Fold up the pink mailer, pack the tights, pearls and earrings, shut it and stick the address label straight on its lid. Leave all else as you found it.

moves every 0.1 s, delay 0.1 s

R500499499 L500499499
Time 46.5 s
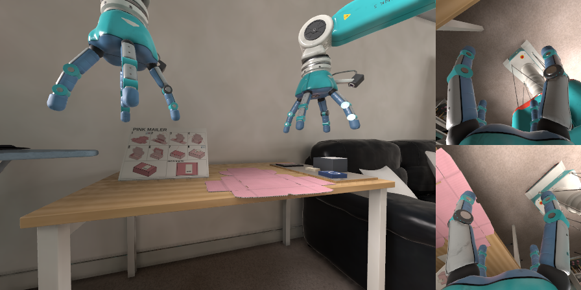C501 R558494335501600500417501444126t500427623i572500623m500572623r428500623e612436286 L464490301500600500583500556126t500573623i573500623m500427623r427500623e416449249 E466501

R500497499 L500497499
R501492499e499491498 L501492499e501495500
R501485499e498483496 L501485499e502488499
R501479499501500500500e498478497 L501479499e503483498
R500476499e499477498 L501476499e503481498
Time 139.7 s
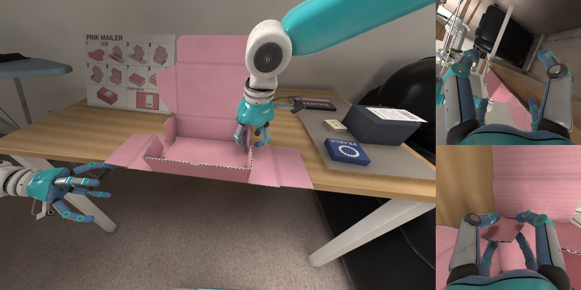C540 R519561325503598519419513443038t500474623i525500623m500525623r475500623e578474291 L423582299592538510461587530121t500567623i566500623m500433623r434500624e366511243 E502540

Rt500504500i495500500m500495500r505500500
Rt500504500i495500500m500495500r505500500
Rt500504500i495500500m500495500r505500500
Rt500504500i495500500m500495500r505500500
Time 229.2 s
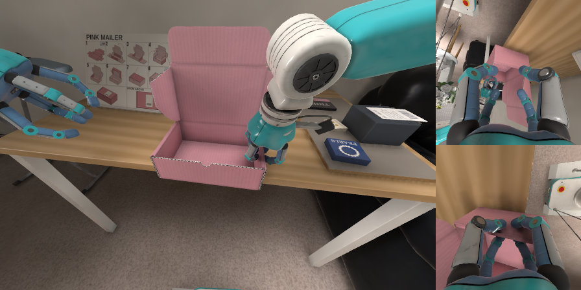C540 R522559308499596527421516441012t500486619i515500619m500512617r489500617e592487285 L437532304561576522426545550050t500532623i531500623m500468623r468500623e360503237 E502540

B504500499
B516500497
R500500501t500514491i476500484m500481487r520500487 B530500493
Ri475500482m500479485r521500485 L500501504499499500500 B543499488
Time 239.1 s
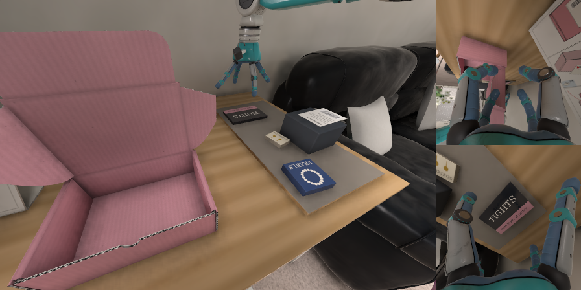C540 R522546375500600499468500595120t500433625i594500611m500566625r405500610e573480324 L406532266543576548411545508050t500532623i531500623m500468623r468500623e370503170 E474539

R511536507501498500500t500513503i501500499m500479503r501500501
R509536506t500496498i503500497m500507497r498500498
R507535504t500504500i502500498m500493500r500500499
R503528502t500493497i504500497m500511496r498500498
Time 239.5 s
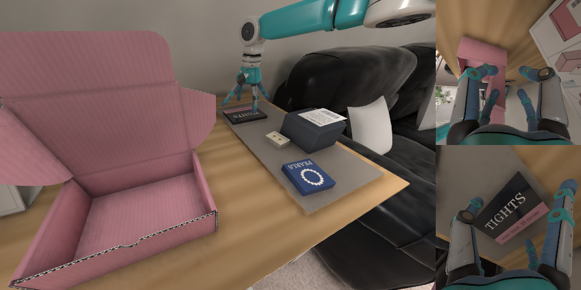C540 R526562377500600500466500594108t500437625i592500612m500559626r406500610e570489323 L406532266543576548411545508050t500532623i531500623m500468623r468500623e370503170 E474539

R501519501t500495498i503500497m500509497r497500497
R501513500i503500497r497500497
R500508500i502500498r497500497
R500503500r497500497
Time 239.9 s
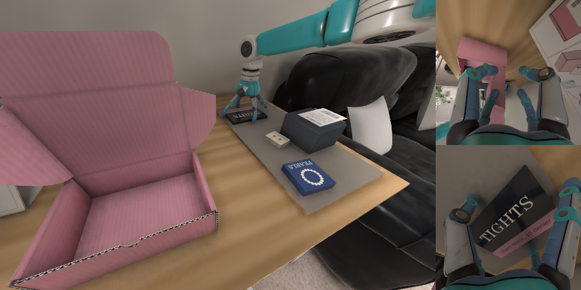C540 R526569377500600500466500594121t500433624i595500609m500567623r406500611e567492322 L406532266543576548411545508050t500532623i531500623m500468623r468500623e370503170 E474539

hold
hold
hold
hold
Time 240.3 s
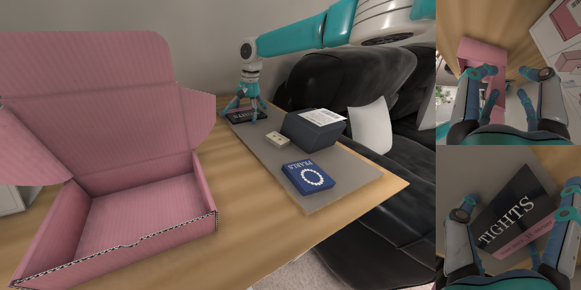C540 R526570377500600500466500594122t500432623i596500609m500567623r406500611e567493322 L406532266543576548411545508050t500532623i531500623m500468623r468500623e370503170 E474539

hold
hold
R500498499
hold
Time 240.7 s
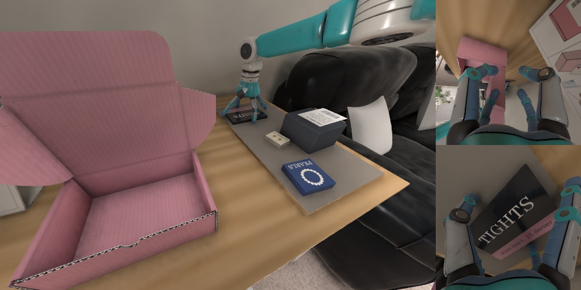C540 R526569377500600500466500594122t500432623i596500609m500567623r406500611e567493322 L406532266543576548411545508050t500532623i531500623m500468623r468500623e370503170 E474539

hold
R501501499
R501502499
R500502500
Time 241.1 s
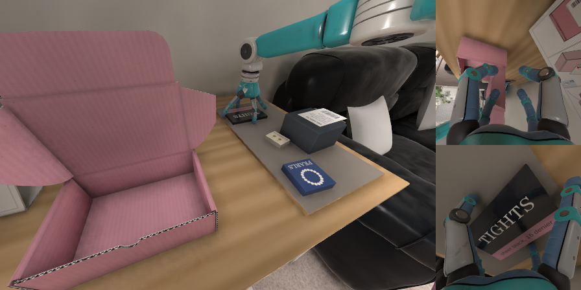C540 R526570377500600500466500594122t500432623i596500609m500567623r406500611e567493322 L406532266543576548411545508050t500532623i531500623m500468623r468500623e370503170 E474539

hold
R500501499
hold
Rt500506500m500496500r497500497
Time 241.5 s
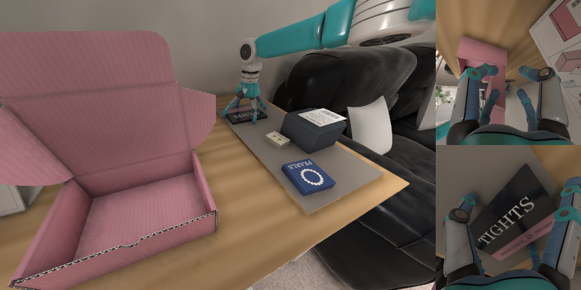C540 R526570377500600500466500594122t500432623i596500609m500567623r406500611e566493322 L406532266543576548411545508050t500532623i531500623m500468623r468500623e370503170 E474539

Rt500513500m500488500
Rt500513500m500488500
Rt500512500m500487500
Rt500509500m500488500
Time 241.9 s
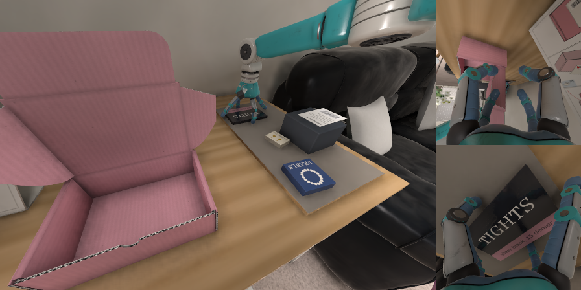C540 R526570377500600500466500594105t500440622i596500609m500559623r407500611e566493322 L406532266543576548411545508050t500532623i531500623m500468623r468500623e370503170 E474539

Rt500508501m500493501
Rt500508501m500493501
Rt500509501m500493501
Rt500500501m500494501
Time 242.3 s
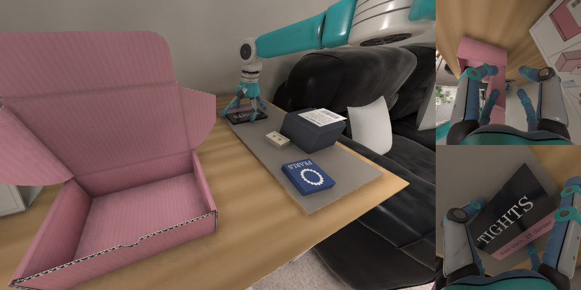C540 R526570377500600500466500594098t500444623i596500609m500555623r407500611e566493322 L406532266543576548411545508050t500532623i531500623m500468623r468500623e370503170 E474539

Rt500502501r497500498
Rt500508501i497500503m500485500r499500499
Rt500515500i495500504m500478499r502500502
Rt500516500i495500504m500477498r505500504
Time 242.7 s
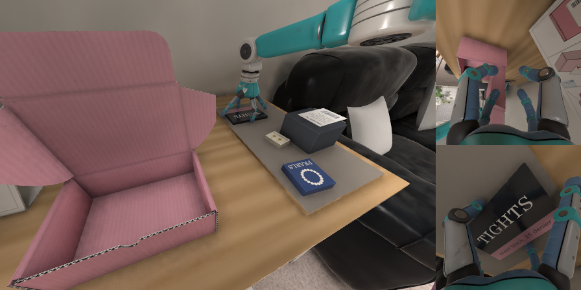C540 R526570377500600500466500594096t500444623i594500611m500553623r406500611e566493322 L406532266543576548411545508050t500532623i531500623m500468623r468500623e370503170 E474539

Rt500518499i495500504m500476497r505500504
R501499499i495500504r505500504
R501484499t500518499i494500504m500476498r505500504
R501466498i494500504r506500504e515481505
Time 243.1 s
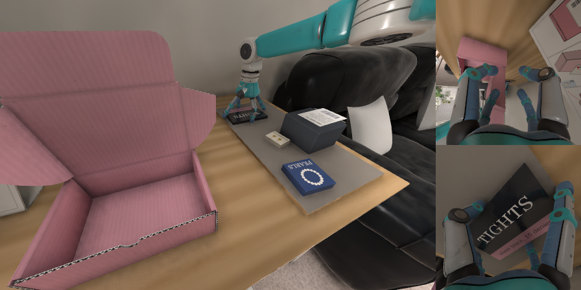C540 R526568377500600500466500594093t500445623i588500615m500552623r412500615e568492322 L406532265543576548411545508050t500532623i531500623m500468623r468500623e370503170 E474539

R501456498i494500504r503500502e516476506
R501455498i494500503e513477505
R500456499i495500503r502500501
R500459499
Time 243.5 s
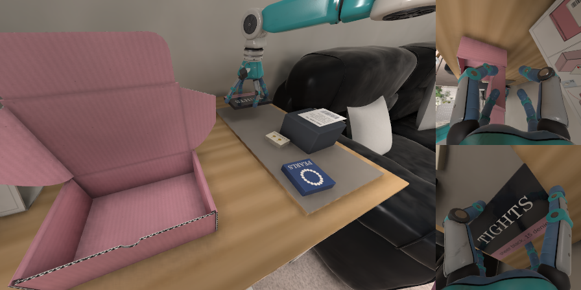C540 R526549377500600501466500594093t500445623i582500619m500552623r416500618e574482324 L406532266543576548411545508050t500532623i531500623m500468623r468500623e370503170 E474539

R500475498i496500502r503500501
R500490499i497500502r503500502
R501498500r504500502
hold
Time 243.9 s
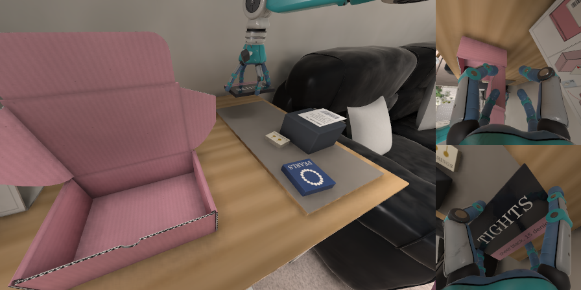C540 R526543377500600500466500594093t500445623i582500619m500552623r418500619e575479324 L406532266543576548411545508050t500532623i531500623m500468623r468500623e370503170 E474539

Ri499500501r502500501
Ri499500500r503500502
R501499486i500500499r504500502
R503499463499500500500i502500499r503500501
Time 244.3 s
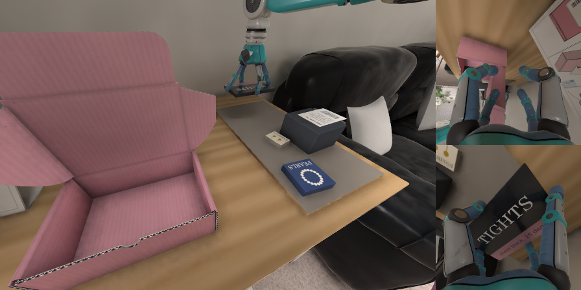C540 R526543375500600500466500594093t500445623i582500619m500552623r418500619e577479324 L406532265543576548411545508050t500532623i531500623m500468623r468500623e371503169 E474539

R506499446
R507498442r504500502
R506499441r506500503e533494490
R505499441
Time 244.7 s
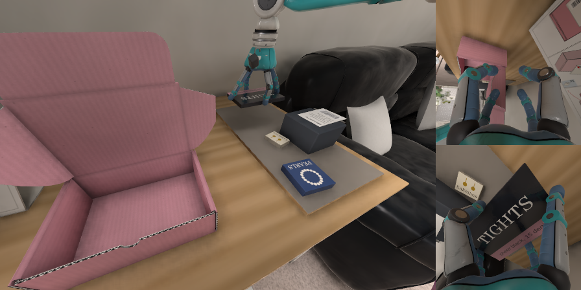C540 R528542352500600501466499594093t500445623i583500619m500552623r419500619e593478320 L406532266543576548411545508050t500532623i531500623m500468623r468500623e370503170 E474539

R506499441499500499500
R506498442
R505498442
R505498442
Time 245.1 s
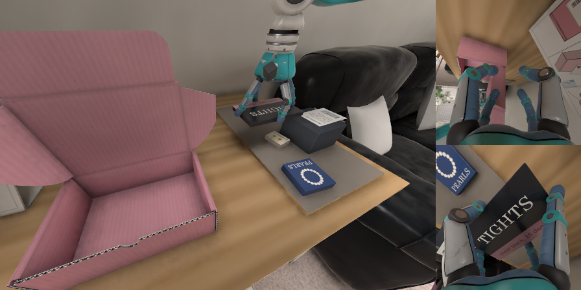C540 R530542327500600501466499594093t500445623i584500618m500552623r419500619e602477316 L406532266543576548411545508050t500532623i531500623m500468623r468500623e370503170 E474539

R499499444
R487500449
R472501456
R460502463500499499500
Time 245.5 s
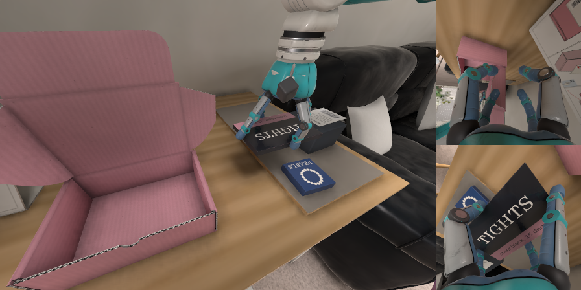C540 R525542305499600500466500594093t500445623i584500618m500552623r419500619e596482318 L406532266543576548411545508050t500532623i531500623m500468623r468500623e370503170 E474539

R454502469e441519515
R452502471
R451502471
R452502470
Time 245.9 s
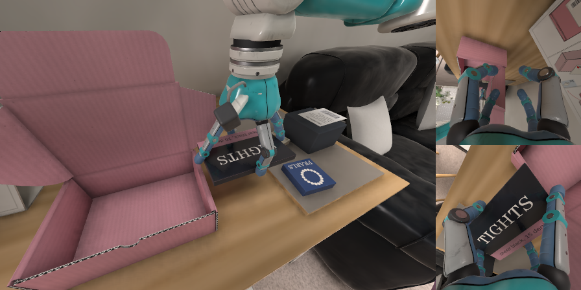C540 R504543292500600500466501594093t500445623i584500618m500552623r419500619e570490322 L406532266543576548411545508050t500532623i531500623m500468623r468500623e370503170 E474539

R452502471
R450502473501500500500
R447502480
R445503490
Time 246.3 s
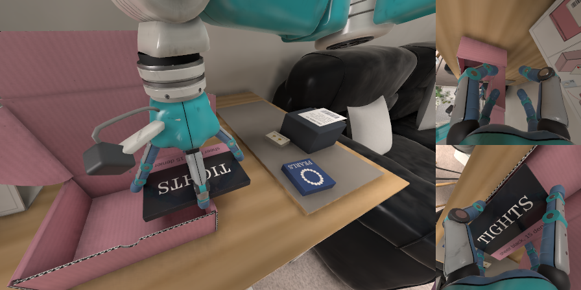C540 R482544281501600500466500594093t500445623i584500618m500552623r419500619e544494318 L406532266543576548411545508050t500532623i531500623m500468623r468500623e370503170 E474539

R449509498500500501500
R456519501
R469519501
R486509501
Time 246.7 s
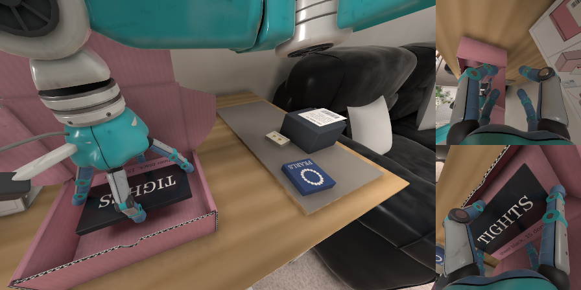C540 R463551280501600500466501594093t500445623i584500618m500552623r419500619e529496311 L406532266543576548411545508050t500532623i531500623m500468623r468500623e370503170 E474539

hold
hold
hold
R500506497
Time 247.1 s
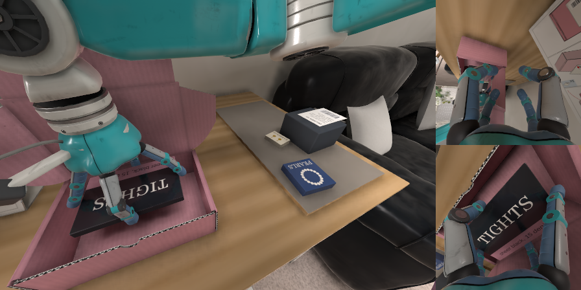C540 R462552280500600500466500594093t500445623i584500618m500552623r419500619e529496311 L406532266543576548411545508050t500532623i531500623m500468623r468500623e370503170 E474539

R500515496
R500524497e500510495
R500529499e501511494
R501527499e501512494
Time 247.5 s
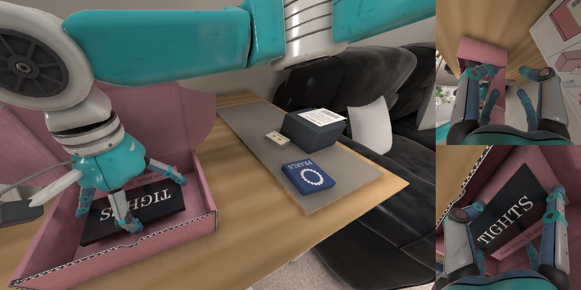C540 R462562279500600500466501594093t500445623i584500618m500552623r419500619e529501308 L406532266543576548411545508050t500532623i531500623m500468623r468500623e370503170 E474539

R501521500
R500514500
R500508500
R500503499
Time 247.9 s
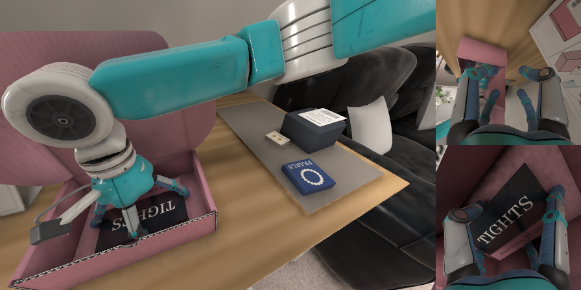C540 R462569279500600500466500594093t500445623i584500618m500552623r419500619e529504307 L406532266543576548411545508050t500532623i531500623m500468623r468500623e370503170 E474539

R500500499
hold
hold
Rt500508500m500487500r503500501
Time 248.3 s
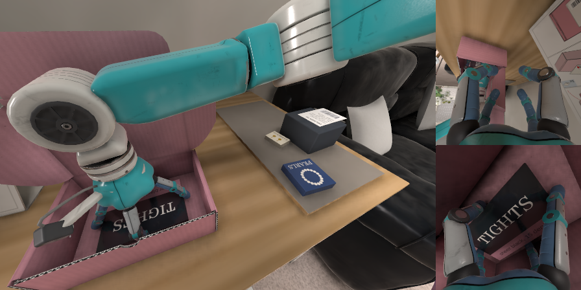C540 R462569279500600500466500594093t500445623i584500618m500552623r419500619e529504307 L406532266543576548411545508050t500532623i531500623m500468623r468500623e370503170 E474539

Rt500501500i501500500m500500501r500500501
Rt500499500m500501500r500500501
Rt500498500m500502500r501500500
Rt500496500m500503500r499500499
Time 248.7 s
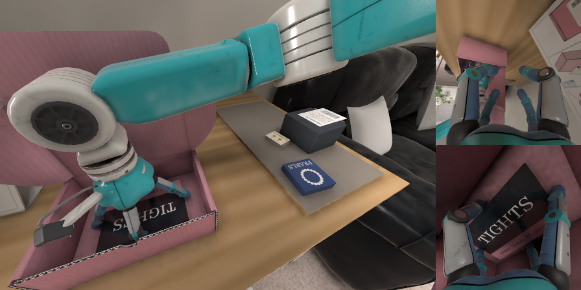C540 R462569279500600500466500594098t500443623i584500618m500555623r419500620e529504307 L406532266543576548411545508050t500532623i531500623m500468623r468500623e370503170 E474539

Rt500494500i503500498m500506500r497500497
Rt500497500i508500495r491500494
Ri509500494m500503500r489500493
Rt500501500r491500493
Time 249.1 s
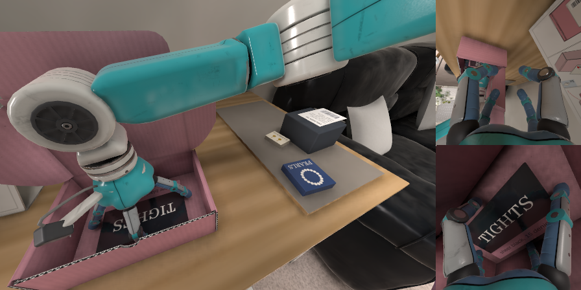C540 R462569279500600500466500594108t500439623i590500614m500560623r412500615e529504307 L406532266543576548411545508050t500532623i531500623m500468623r468500623e370503170 E474539

Ri504500496r493500494
Ri504500496
Ri504500497r496500497
Rr498500499
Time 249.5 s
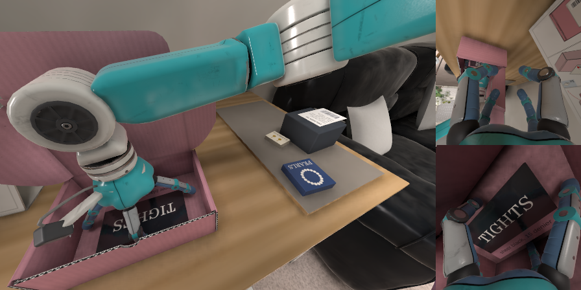C540 R462569279500600500466500594107t500440623i595500610m500560623r405500609e529504307 L406532266543576548411545508050t500532623i531500623m500468623r468500623e370503170 E474539

hold
hold
R501483499
R501467499
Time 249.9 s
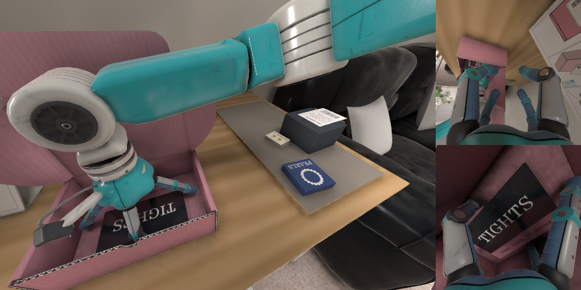C540 R462567279500600500466501594107t500440623i596500609m500560623r404500609e529503307 L406532266543576548411545508050t500532623i531500623m500468623r468500623e370503170 E474539

R500456499
R501453498
R504457497
R509465497
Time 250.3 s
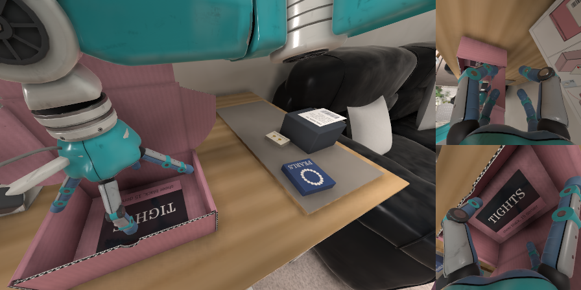C540 R463549279500600500466500594107t500440623i596500609m500560623r404500609e528495311 L406532266543576548411545508050t500532623i531500623m500468623r468500623e370503170 E474539

R523473497e513488512
R534481497
R525489498
hold
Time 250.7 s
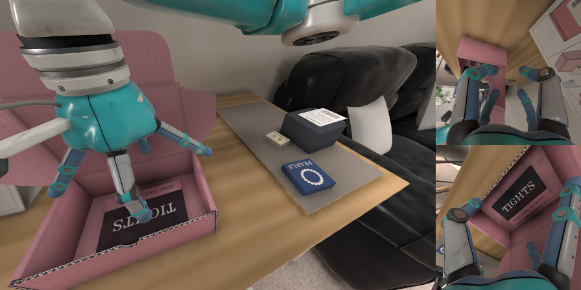C540 R473540278500600500466500594107t500440623i596500609m500560623r404500609e535492316 L406532266543576548411545508050t500532623i531500623m500468623r468500623e370503170 E474539

R500499499
hold
hold
hold
